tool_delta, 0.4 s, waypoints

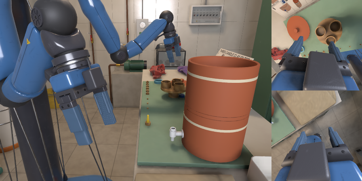R -79 194 329, 30 94 -17, -41 -3 -91, 75. L 227 178 1087, 28 95 9, -54 24 -80, 86. Base. Camera 1223, 0 33 94, 100 1 0

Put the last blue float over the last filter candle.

R500500500 L383430572471486547500 B500500500
